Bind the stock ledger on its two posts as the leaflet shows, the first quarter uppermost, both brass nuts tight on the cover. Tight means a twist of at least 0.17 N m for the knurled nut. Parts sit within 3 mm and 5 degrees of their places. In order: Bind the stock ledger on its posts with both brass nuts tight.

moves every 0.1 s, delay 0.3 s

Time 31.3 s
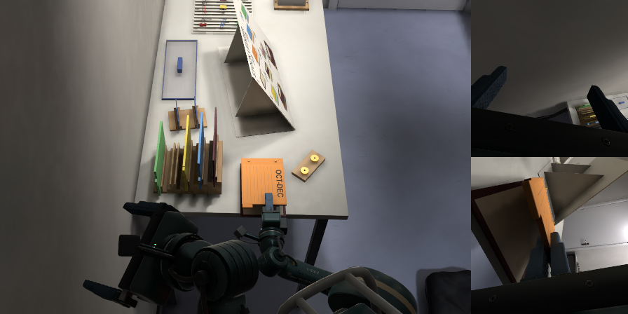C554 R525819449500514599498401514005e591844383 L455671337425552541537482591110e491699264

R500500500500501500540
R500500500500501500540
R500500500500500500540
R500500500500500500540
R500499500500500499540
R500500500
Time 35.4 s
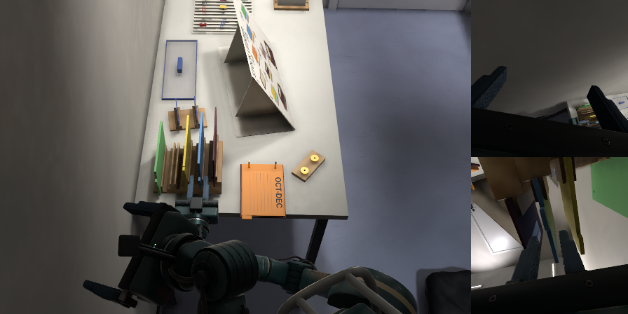C554 R478801455503499600400501503027e544833394 L455671336425552541537482591110e491699264

R505500509
hold
hold
hold
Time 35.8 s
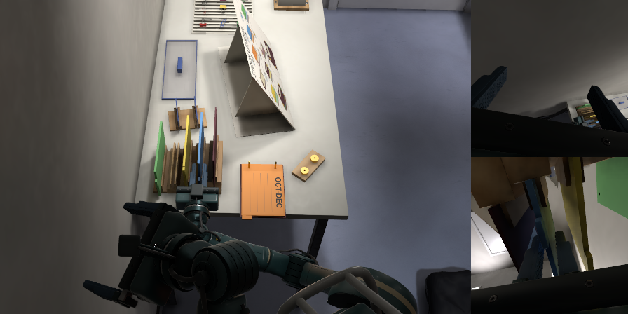C554 R478801464502499600400501502013e544831398 L455671336425552541537482591110e491699264

R498496498
R497491495
R495483490
R492475484501500500500
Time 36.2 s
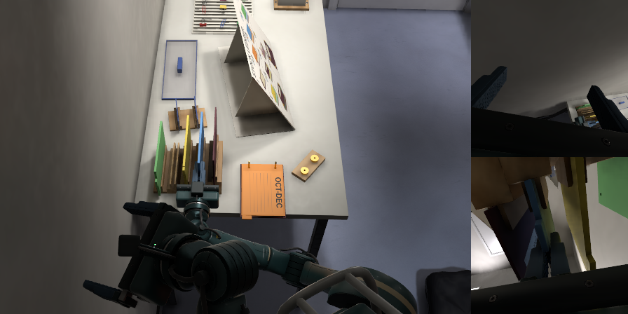C554 R478801465502499600400502502005e545831398 L455671337425552541537482591110e491699264

R488466478503500500500
R486460473505499501500
R487454467509499506500
R492449464514499512500e487492504
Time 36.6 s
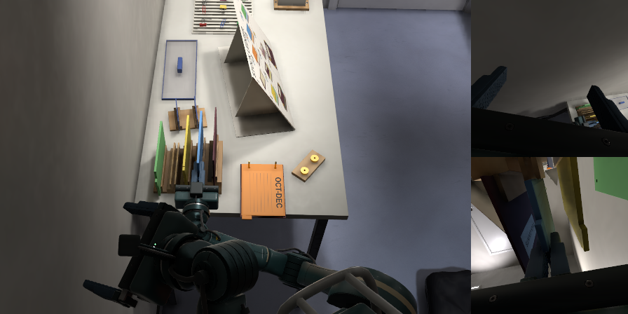C554 R478793459502499600400501502005e542830397 L455671337425552541537482591110e491699264

R505454463519498523500e492496502
R520462466523497533500
R534477472524496540500
R543492478523496544500
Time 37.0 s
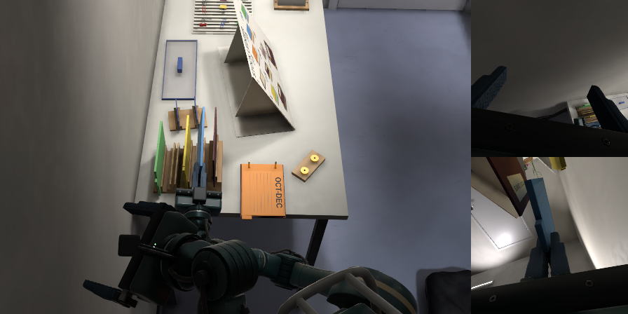C554 R480773444501491600402482499005e536827396 L455671336425552541537482591110e491699264

R550510484520497545500
R552526488516499543500
R548542492510501536500
R541553495505501530500
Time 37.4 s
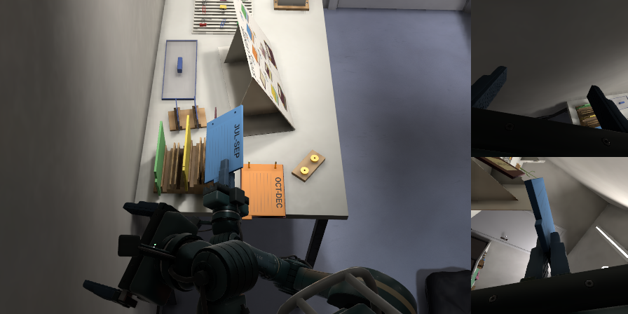C554 R497765440502489599430429493005e539831393 L455671336425552541537482591110e491699265

R533560497501501523500
R525563497498500517500
R518559497498499513500
R513552497498499509500e524508461
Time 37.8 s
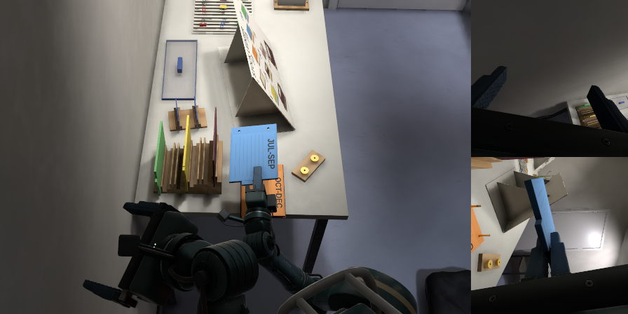C554 R518784446503502600484401503005e556843384 L455671337425552541537482591110e491699264

R507541498498500505500e518504472
R503530499499500502500
R501518500
R500510500
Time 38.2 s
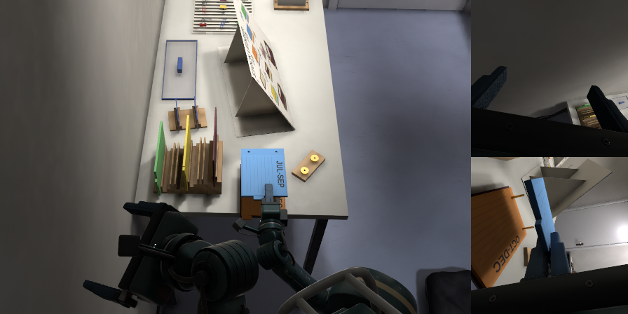C554 R525808448501513599497401513005e575849372 L455671336425552541537482591110e491699265

R499504500
hold
R500500500
hold
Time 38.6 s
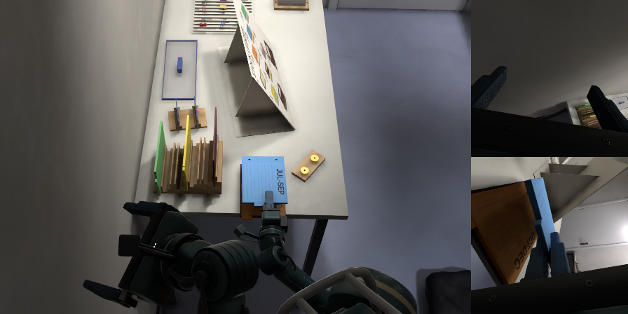C554 R525815449501514599498401514005e581849368 L455671337425552541537482591110e491699265

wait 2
R500501501
R500502501500501500500
R500503501
R500504500
R500504500
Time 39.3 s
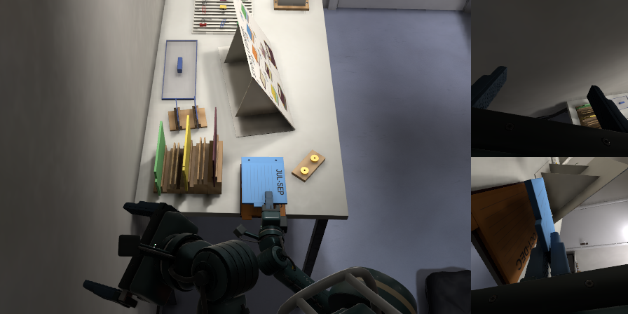C554 R525816449501514599498401514005e581849368 L455671336425552541537482591110e491699265

R500505500
R500505500
R500504500
R500503500
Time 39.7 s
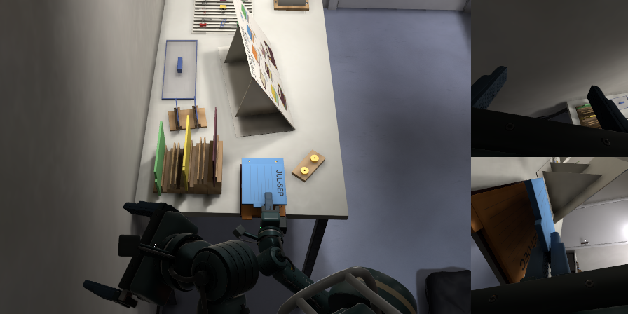C554 R525817449502515599498401515005e581850367 L455671336425552541537482591110e491699265

R500502500
hold
hold
R500500500500500500540
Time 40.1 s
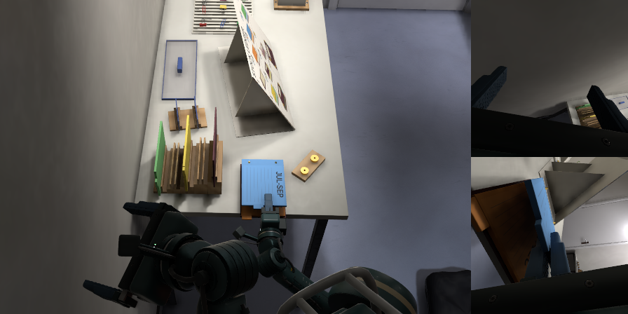C554 R525819449502515599498401515005e582850366 L455671337425552541537482591110e491699265

R500500500500500500540
R500500500501500500540
R500499500501500500533
hold
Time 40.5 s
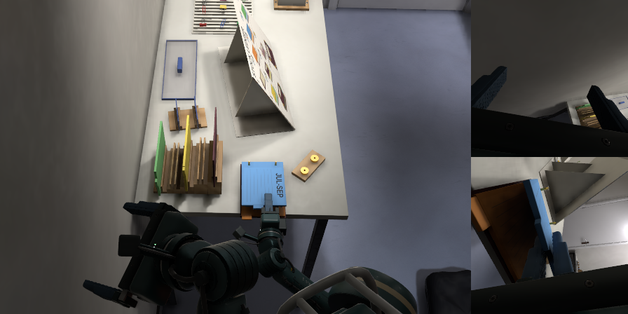C554 R525819449502515599498401515015e582850366 L455671337425552541537482591110e491699265

hold
hold
hold
hold
